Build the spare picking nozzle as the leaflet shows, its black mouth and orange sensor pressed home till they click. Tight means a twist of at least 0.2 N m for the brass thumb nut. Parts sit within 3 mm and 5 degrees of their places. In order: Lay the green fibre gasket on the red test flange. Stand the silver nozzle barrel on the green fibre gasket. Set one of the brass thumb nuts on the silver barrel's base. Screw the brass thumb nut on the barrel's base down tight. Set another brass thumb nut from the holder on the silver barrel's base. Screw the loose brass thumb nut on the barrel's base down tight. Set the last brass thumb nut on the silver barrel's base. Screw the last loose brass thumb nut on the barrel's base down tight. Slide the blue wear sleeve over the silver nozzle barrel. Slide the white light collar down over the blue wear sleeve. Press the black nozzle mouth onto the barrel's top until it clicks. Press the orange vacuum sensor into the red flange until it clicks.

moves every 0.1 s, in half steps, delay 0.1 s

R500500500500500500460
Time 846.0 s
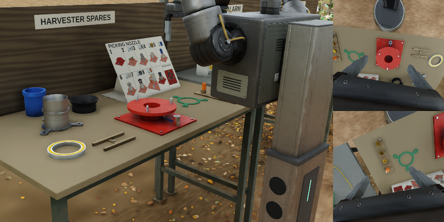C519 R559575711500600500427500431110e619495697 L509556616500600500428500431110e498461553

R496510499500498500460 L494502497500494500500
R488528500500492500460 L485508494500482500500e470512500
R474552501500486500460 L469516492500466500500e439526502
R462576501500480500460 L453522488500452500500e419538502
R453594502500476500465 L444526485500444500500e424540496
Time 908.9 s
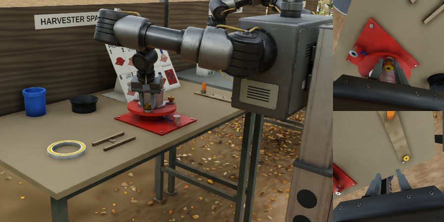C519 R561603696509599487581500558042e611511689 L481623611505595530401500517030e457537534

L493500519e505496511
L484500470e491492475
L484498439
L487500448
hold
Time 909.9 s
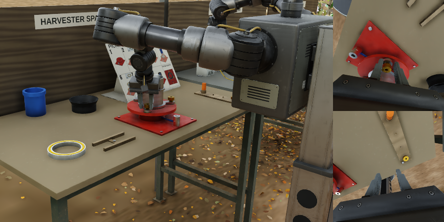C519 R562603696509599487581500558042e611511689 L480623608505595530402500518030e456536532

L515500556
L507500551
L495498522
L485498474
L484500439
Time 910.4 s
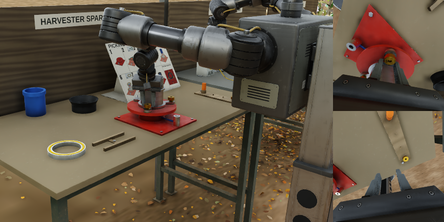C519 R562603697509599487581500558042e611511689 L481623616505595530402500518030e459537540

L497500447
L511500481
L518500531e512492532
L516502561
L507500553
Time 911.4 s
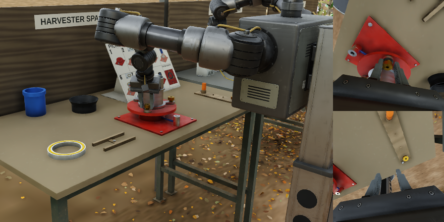C519 R562603696509599487581500558042e611511689 L479623609505595530402500518030e457537534

L520500531
L516500561
L507500553
L493500519
L486500472e489494472
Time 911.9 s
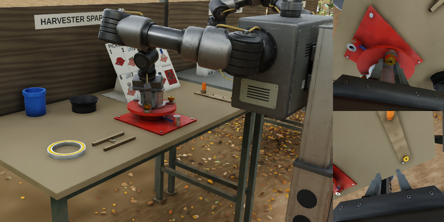C519 R562603696509599487581500558042e611511689 L481623616505595530402500518030e459537540

L486500440
L497500447
L511500481
L518498529
L516500561
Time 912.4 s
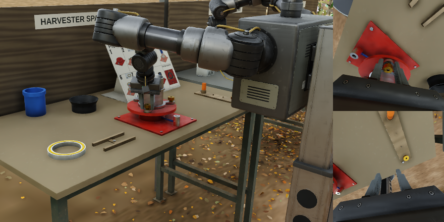C519 R561602695509599487581500558042e611511689 L480623608505595530401500517030e457537533

L509500558
L495500524
L485498474
L483498441
L494500465e491492475
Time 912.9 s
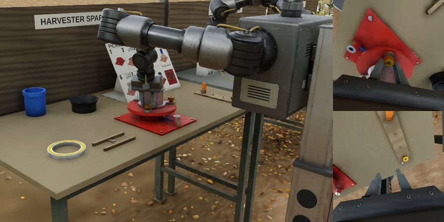C519 R562603697509599487582500558042e611511689 L480623613505595530402500518030e458537538

L505500505500500500470
L510500519
hold
L502500502
hold
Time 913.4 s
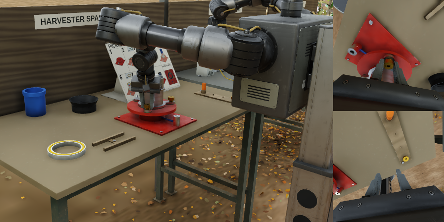C519 R562603696509599487581500558042e611511689 L480623612505595530402500517026e458536536

hold
L502500500500504500500
L502500500500516500500
L502500500500532500500
L504500501500540500500
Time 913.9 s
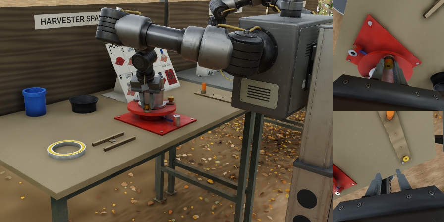C519 R561603696509599487581500558042e611511689 L481623612507595530403500524025e458536536

L504500501500540500500
L504500501500542500500
L504500501500542500500
L502500498500542502500
L502500498500538502500
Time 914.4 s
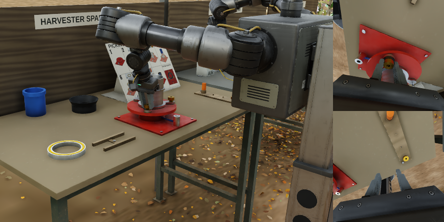C519 R561603696509599487581500558042e611511689 L481623612517595526417500556026e458536537

L502498498500524500500
hold
hold
L502498500500508500500
L502498498500516500500
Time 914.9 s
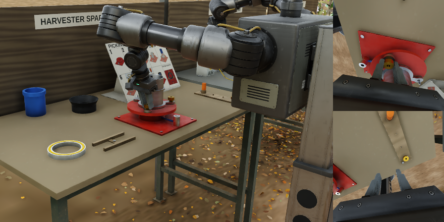C519 R561603696509599487581500558042e611511689 L481623612521595523426500567026e459535538

L502500500500520500500e507488511
L502498498500520500500
L500498498500514502500
hold
hold
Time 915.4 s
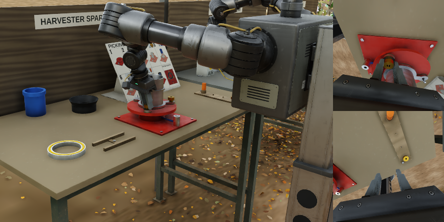C519 R561603696509599487581500558042e611511689 L481623612523595520435500576025e460533540

hold
hold
L500498500502504500513
hold
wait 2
L500500498
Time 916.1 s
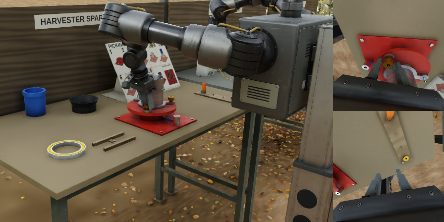C519 R562603696509599487581500558042e611511689 L481623612523595520436500577038e460533540

hold
R504504501500504500500 L498492498
R512514502498514500500 L495476493
R524528505496526497500 L482462480496500503500
R537542509494538497500 L465456457491500511500
R543552510492548497500 L449454439486500516500
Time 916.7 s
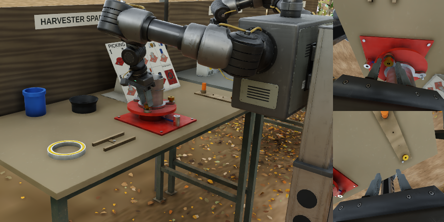C519 R564606696509598485587500550042e614514691 L479619610523596519436500577038e460530538

R547556510492552497500 L441454428481500520500
R549558512490556497500e562566522 L441454426481500522500
R549560512490556499500e570564517 L443456430483500520500
R547558514492554501500e569560511 L453464443486500516500
R541552511492548501500e566556507 L467474459488500513500
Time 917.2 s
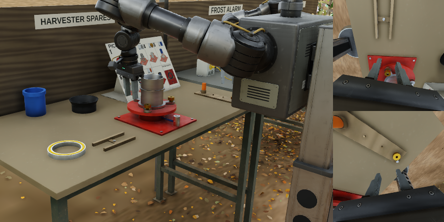C519 R576621699501597474600500504042e628529696 L464607592506600506436499577038e460516530

R533542510494540501500e554548503 L481486475493500507500
R523530507496528501500e536530499
R512516504498516500500 L498500498
hold
R500498500500502500500
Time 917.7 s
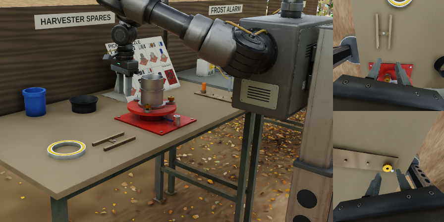C519 R584631702492595470596500472042e640539696 L460603586500600500436500577038e461513528

L500500500
hold
R500506498
R498516498
R496526497
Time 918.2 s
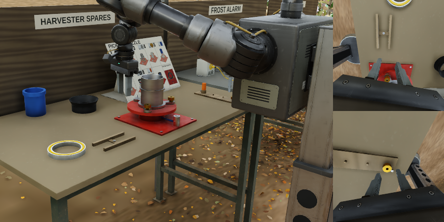C519 R584631702491595470596500471042e641539696 L460603586500600500436500577038e462513528

R496530499
R498530500
R500526500
R500516498
R500506498
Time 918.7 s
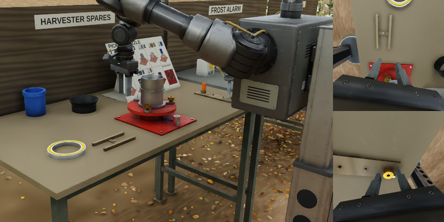C519 R583639702491595470596500471042e638543697 L460603587500600500436500577038e462513528

hold
R500498500500500502460
R500500500500500502460
R500500500500500500460
R500500500500500500464
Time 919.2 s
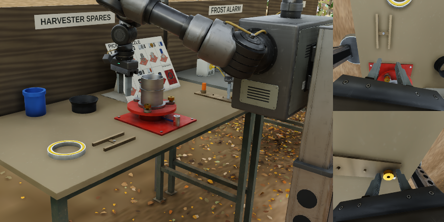C519 R583639701490595470596501471036e639543697 L460603586500600500436500577038e462513528

hold
hold
hold
hold
R500482500
R497464496500498500500
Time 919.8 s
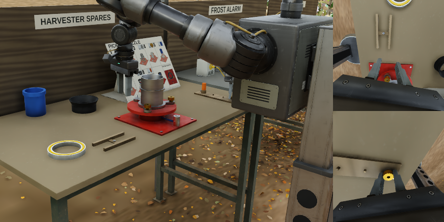C519 R583639701491595470596500471026e639543697 L460603586500600500436500577038e462513528

R481452479502490500500
R462450463502480498500
R444448448500470498500
R435450441500466500500e434464499
R432450437500464500500e428462497
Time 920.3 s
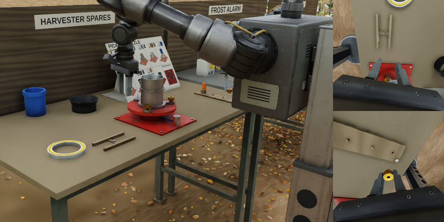C519 R575627693496595470599500487026e634537697 L460603586500600500436500577038e462513528

R434450437500464500500e424462492
R436452437500464500500e417460485
R436450437500466500500e418462481
R433450439500466500500e416464477
R431450439500464500500e413462471
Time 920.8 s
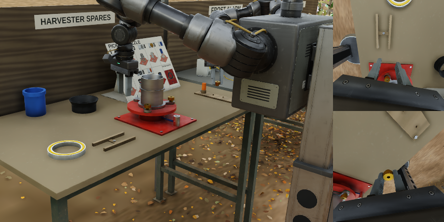C519 R557614677506596471598500520026e613527694 L460603586500600500436500577038e461513528

R432450437500464500500
R432450437500464500500e413450454
R433450439500464500500e415440442
R433450441502466500500e417446437
R433450439502466502500e422456435
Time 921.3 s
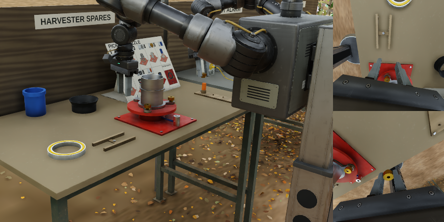C519 R539601661515596475586500551026e590514684 L460603586500600500436500577038e461512528

R433450439500464502500
R433450439500464500500
R433452441500466500500
R437454443500468500500
R444458448500470500500e446466406
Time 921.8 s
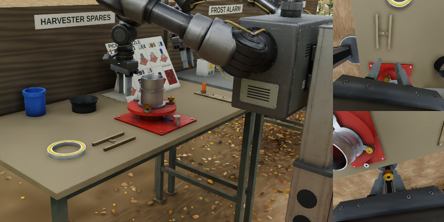C519 R520587645522596481565500576026e569504664 L460603586500600500436500577038e461512528

R459468462502478502500e464466421
R473478476502486502500e479478447
R489490491e489492476
R498498500
R500502502498500500500
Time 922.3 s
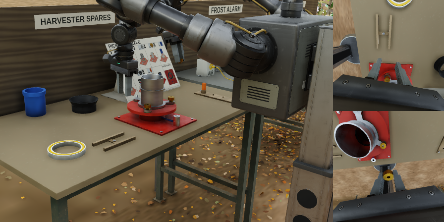C519 R512581637524596486553499585026e560497646 L460603586500600500436500577038e461513528

R500500500
hold
hold
hold
B504500502
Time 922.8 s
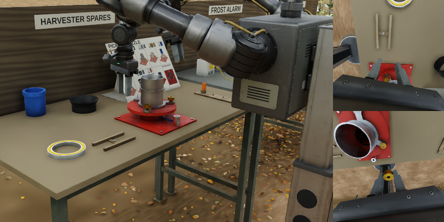C519 R512581637524596485553500585026e560498646 L460603586500600500436500577038e461513528

B514500507
B529500515
B543501523
L490508503 B552501528
B554501528
